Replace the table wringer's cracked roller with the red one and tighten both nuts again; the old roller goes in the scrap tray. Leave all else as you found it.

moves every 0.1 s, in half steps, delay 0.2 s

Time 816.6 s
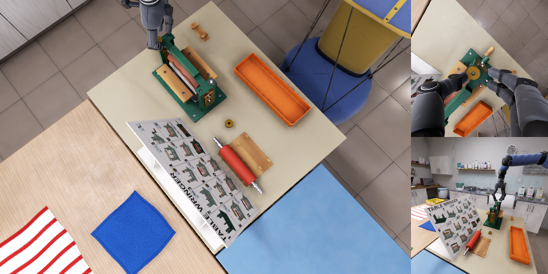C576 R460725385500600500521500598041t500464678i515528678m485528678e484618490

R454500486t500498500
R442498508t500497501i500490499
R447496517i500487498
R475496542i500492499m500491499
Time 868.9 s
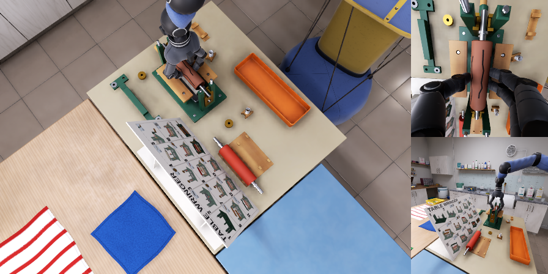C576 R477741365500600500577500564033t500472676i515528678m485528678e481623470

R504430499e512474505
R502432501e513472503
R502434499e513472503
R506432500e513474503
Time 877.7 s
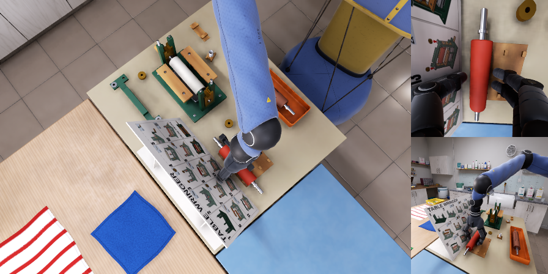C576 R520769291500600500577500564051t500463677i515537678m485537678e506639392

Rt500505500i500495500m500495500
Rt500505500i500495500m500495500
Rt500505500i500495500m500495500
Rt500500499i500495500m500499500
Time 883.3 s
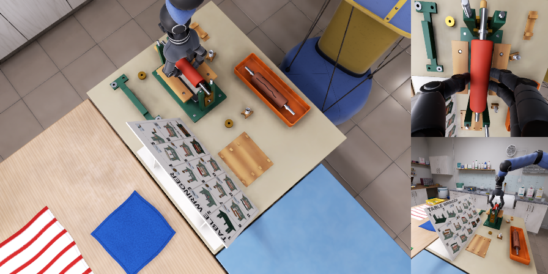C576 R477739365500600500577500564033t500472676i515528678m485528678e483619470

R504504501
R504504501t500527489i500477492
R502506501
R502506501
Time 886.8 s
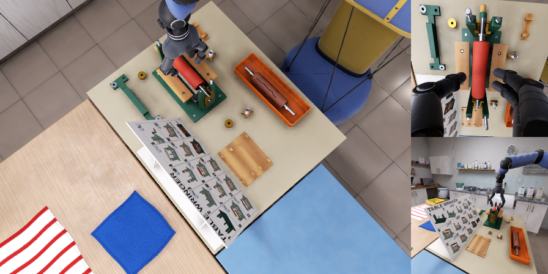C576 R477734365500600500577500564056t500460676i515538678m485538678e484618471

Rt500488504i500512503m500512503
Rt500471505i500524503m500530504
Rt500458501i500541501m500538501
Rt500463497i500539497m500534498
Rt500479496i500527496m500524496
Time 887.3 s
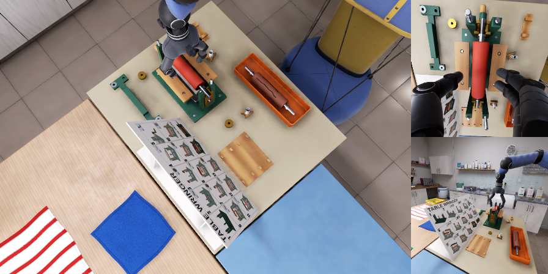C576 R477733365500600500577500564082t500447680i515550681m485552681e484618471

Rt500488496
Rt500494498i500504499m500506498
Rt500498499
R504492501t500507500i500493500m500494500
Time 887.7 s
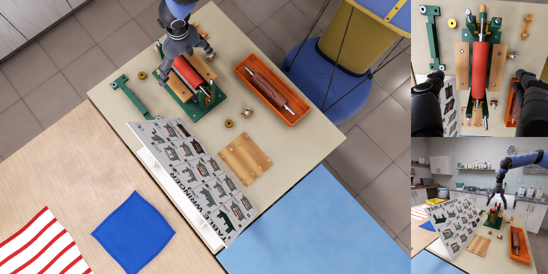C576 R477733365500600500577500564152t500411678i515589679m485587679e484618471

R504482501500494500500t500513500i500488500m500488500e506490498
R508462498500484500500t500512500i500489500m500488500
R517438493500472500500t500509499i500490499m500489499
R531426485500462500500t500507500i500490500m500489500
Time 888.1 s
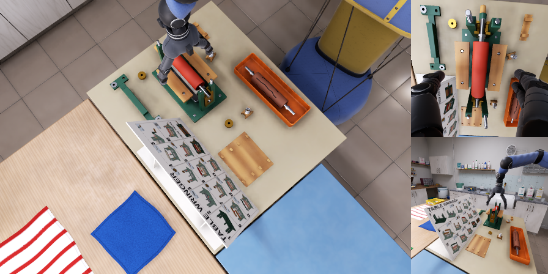C576 R477733365500600500577500564150t500412677i515586679m485586679e484617471

R555434472500454500500t500506500i500489500m500489500
R575454462500452500500t500506500i500489500m500488500e525462462
R586480457502452499500t500507500i500489500m500489500e522470452
R589498454500452500500t500508500i500489500m500488500e518480447
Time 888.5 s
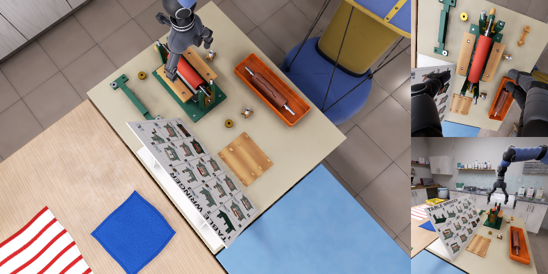C576 R482721363500600499560501580123t500425677i515571678m485570678e489609469

R589512454500452500500t500508500i500489500m500488500
R586520457500452500500t500509500i500489500m500488499
R584530460499450498500t500509500i500488496m500488493
R581540463499452498500t500509500i500488491m500488487e508508442
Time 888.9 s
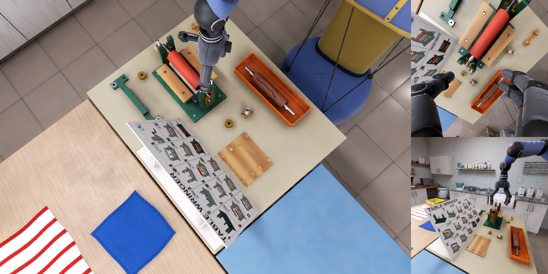C576 R501718353499600500524500597097t500435677i515556678m485554678e494603458

R577552464499452498500t500509500i500488485m500488484e508512440
R569562466498452499500t500509499i500488486m500489489e496532441
R557574474498452499500t500511491i500489491m500495495e479562446
R544582479498452499500t500512486i500497496m500498498e478564450
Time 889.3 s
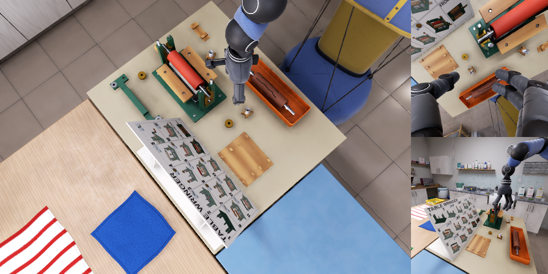C576 R516726345499600501492499600072t500445677i515541672m485538668e497603445

R531588485499452498500t500512484i500496499m500497499
R524588491500454500500t500511490m500497500
R517588495498462501500t500508496i500500501m500500501
R508576500498474499500t500499504i500497499m500497499e472568483
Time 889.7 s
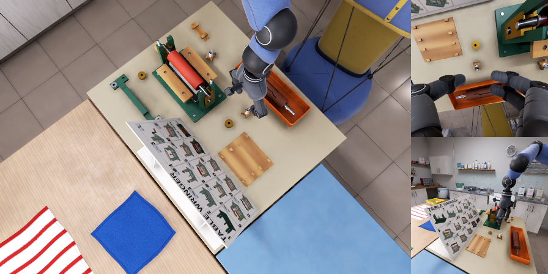C576 R527745339500600501454499589046t500462663i515530660m485531660e494614433

R502554501498488499500t500494504i500499500m500499500e468570497
R501532502498496501500t500500499e479550498
Rt500503496e491520498
hold
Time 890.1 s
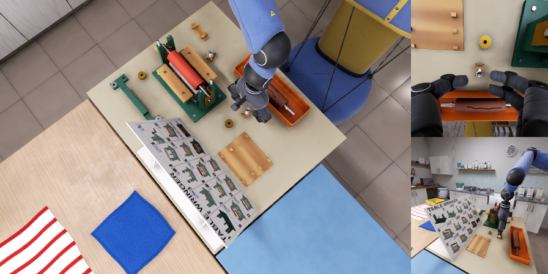C576 R529760339500600501437500577039t500467661i515528660m485528660e490626428

Rt500504499
hold
Rt500502500
hold
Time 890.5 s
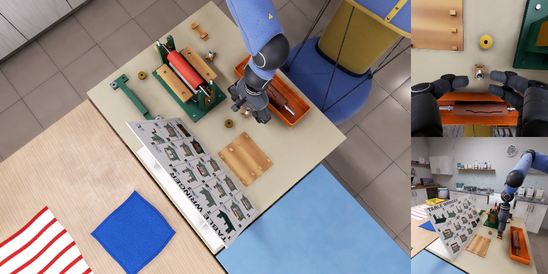C576 R529763339500600500436500577037t500468659i515528660m485528660e489627427

R502500499
hold
R502498501
hold
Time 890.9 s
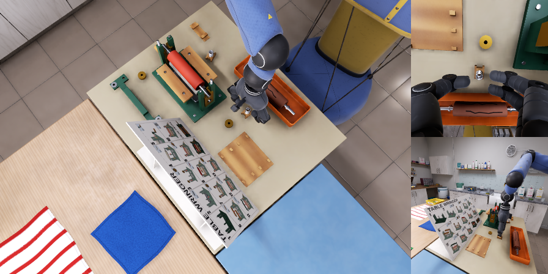C576 R529763339500600500436500577035t500470659i515528660m485528660e489628427

hold
R502508499
R502520499
R502534499
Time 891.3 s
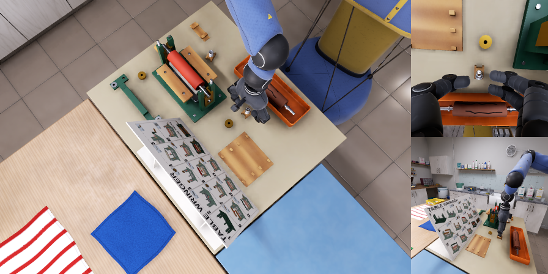C576 R529763339500600500436500577035t500470659i515528660m485528660e489628427

R502540499
R504536501
R504524501
R504510499
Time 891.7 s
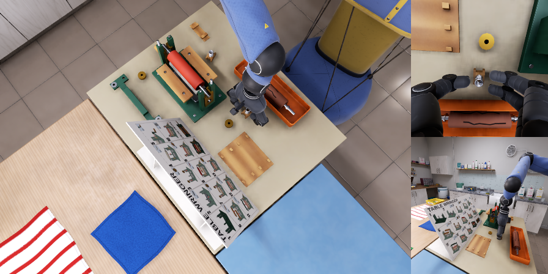C576 R529770339500600500436500577035t500470659i515528660m485528660e488632425

hold
hold
hold
R502498501
Rt500504500i500496500m500496500
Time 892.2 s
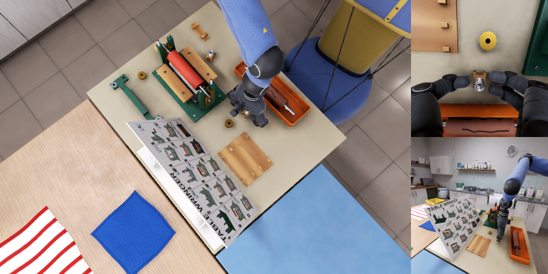C576 R529773338500600500436500577035t500470659i515528660m485528660e488635424

Ri500495500m500495500
Rt500504500i500495500m500495500
Rt500503500i500495500m500495500
Rt500503500i500495500m500495500
Rt500503500i500495500m500495500
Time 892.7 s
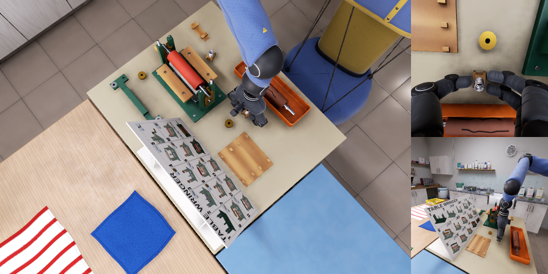C576 R529774339500600500436500577026t500475659i515523660m485523660e488635424

Rt500503500i500495500m500495500
Rt500504500i500495500m500495500
Rt500501499i500499499m500499499
Rt500502498i500498499m500499499
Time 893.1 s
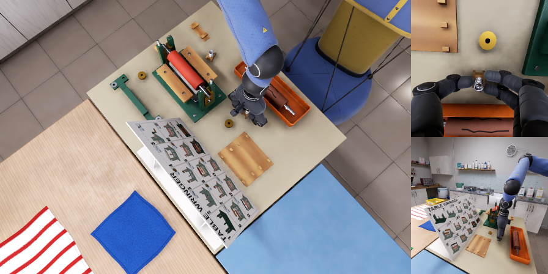C576 R529773339500600500436500577018t500477659i515518660m485518660e488635424

hold
Rt500505498i500496499m500497499
Rm500496499
hold
Rt500506497i500495498m500495498
R502496499
R502480499t500507497i500494498
R502460499e505476511
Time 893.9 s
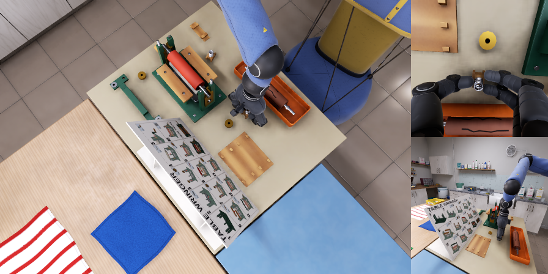C576 R529773339500600500436500577018t500477659i515518660m485518660e488635424

R504436501t500508496i500494497m500494497e509462516
R504416501e510454522
R502394499e513446530
R500378500e516438535
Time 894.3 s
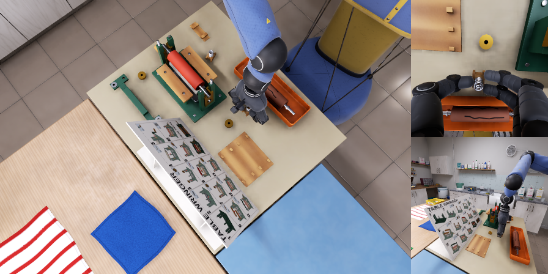C576 R529764339500600500436500577017t500477659i515517661m485518660e489630426

R496368501e519434538
R484370502e520436540
R451388510e512452549
R417412515e501468556
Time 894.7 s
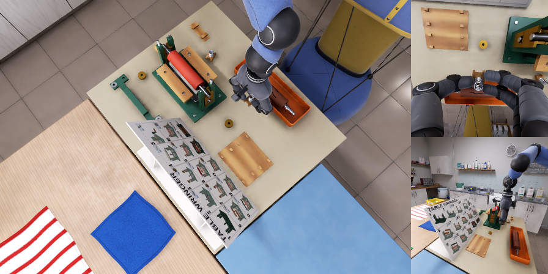C576 R528739339500600499436501577017t500477659i515517661m485518660e492616434

R390438523e494484554
R380458523e490494546
R391478520e489504534
R413496516e489512520
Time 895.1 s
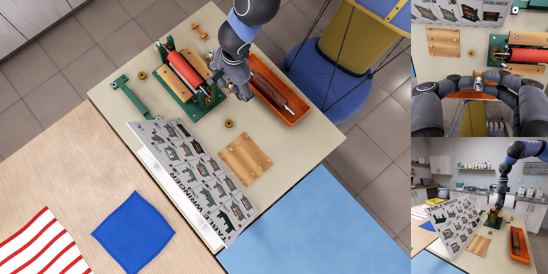C576 R509722343501600499436501577017t500477659i515517661m485518660e493608446

R453520511e489518505
R487536504
R502534501
R504522501
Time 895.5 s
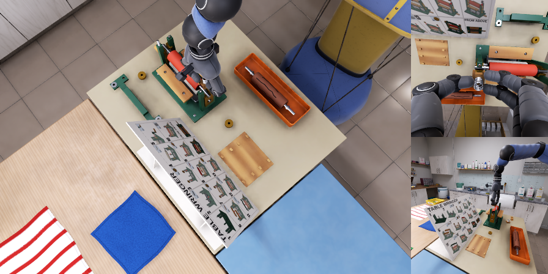C576 R494722345501600500436501577017t500477659i515517661m485518660e491609452

R504508501
hold
hold
hold
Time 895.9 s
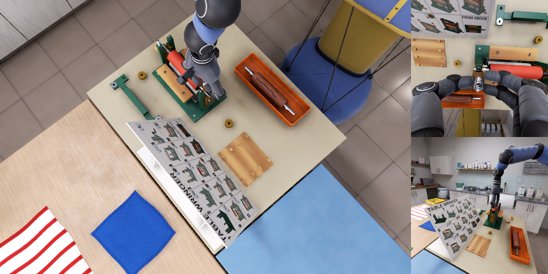C576 R494728345500600500436500577017t500477659i515517661m485518660e490612451

hold
hold
R504498499
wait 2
R504496501
Ri500493496
R504498501
R502500501
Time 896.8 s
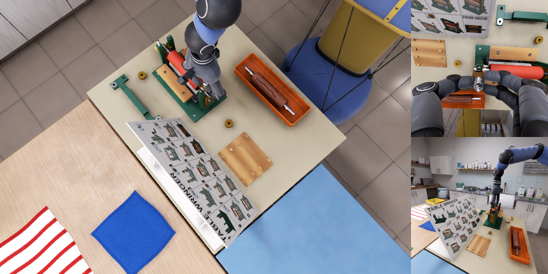C576 R494728345500600500436500577017t500477659i515517661m485518660e490612451

R502504501
R502506501
R504508501
R504508501
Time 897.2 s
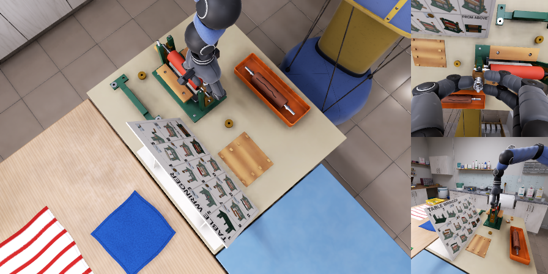C576 R494729345500600500436500577017t500477659i515517660m485518660e489612451

R502508499
R502506499
R502506501
R502508501
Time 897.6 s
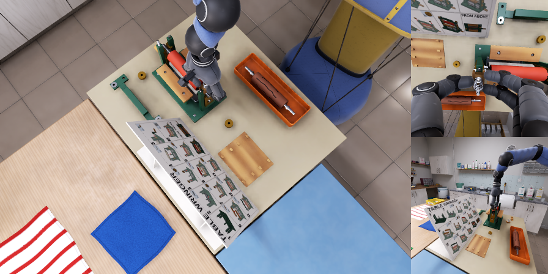C576 R494731345500600500436500577017t500477659i515517660m485518660e489614451

R504510499
R504506499
R504506501
R504508501
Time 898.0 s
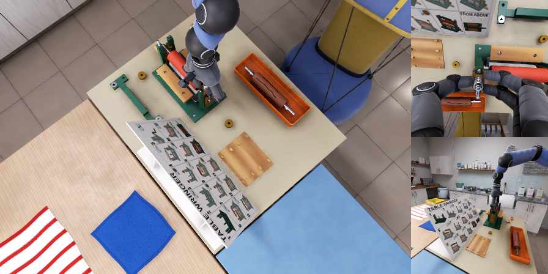C576 R494734345500600500436500577017t500477659i515517660m485518660e488615450

R502508499
R502508499
R504508499
R504508501
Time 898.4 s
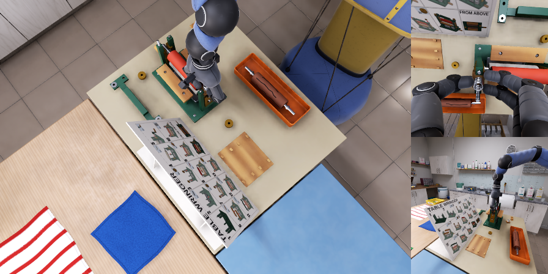C576 R494736345500600500436500577017t500477659i515517660m485518660e488616450

R504506501
R504506499
R502506499
R502506499
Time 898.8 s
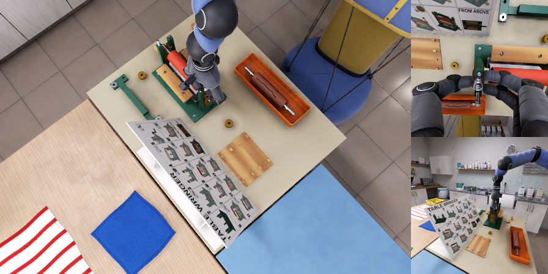C576 R494738345500600500436500577017t500477659i515517660m485518660e487617449

R504508501
R504508501
R504506499
hold
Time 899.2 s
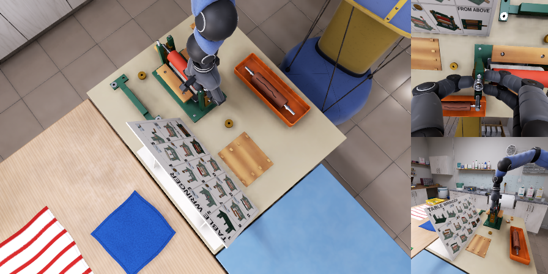C576 R494740346500600500436500577017t500477659i515517660m485518660e487618449

hold
R502496499
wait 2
R504498501
R502496501
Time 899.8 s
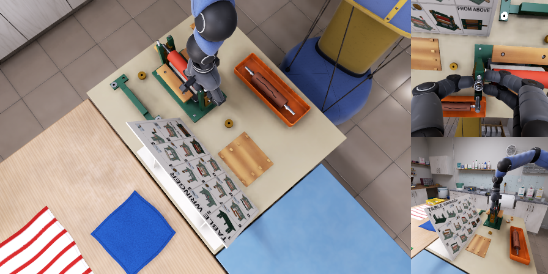C576 R494740345500600500436500577017t500478659i515518660m485518660e487619449

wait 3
Rt500506497i500495498m500496499
Rt500502499i500498499m500499499
Rt500499500i500501500m500501500
R504498499t500497500i500503500m500503500
Rt500496500i500504500m500504500
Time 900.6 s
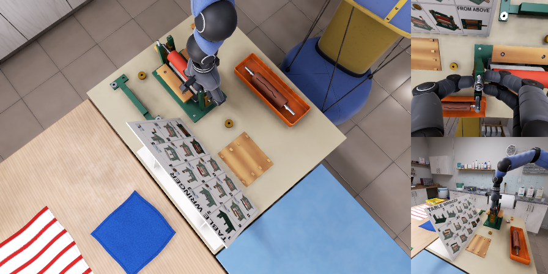C576 R494740345500600500436500577018t500478659i515518660m485518660e487619449

Rt500492500i500510500m500509500
Rt500495500m500508500
hold
hold
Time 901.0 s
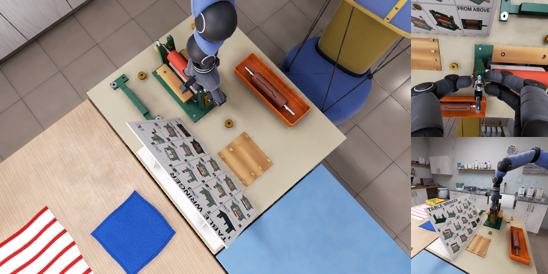C576 R494740345500600500436500577024t500474659i515521660m485521660e487619449

hold
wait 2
R502494501
R502484501
R504470501
